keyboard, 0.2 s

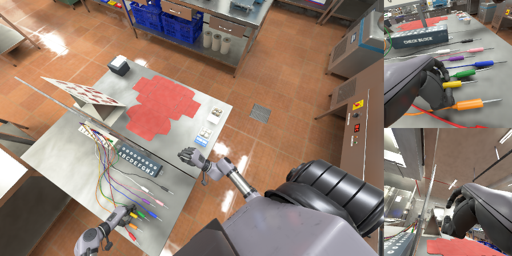R -70 686 107, -93 28 24, -16 -89 42, 8, tips 15 30 108, 22 63 109, 5 43 74, -11 40 66, -27 38 60. L -337 866 -195, 40 90 -14, -21 -6 -98, 7, tips 15 -30 108, 22 -62 110, 5 -43 74, -11 -40 66, -27 -37 60. Base. Head -34 69. Camera 861, 0 93 36, 100 0 0

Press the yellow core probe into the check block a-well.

L> x7 thumb 0 -4 0 index -1 4 -1
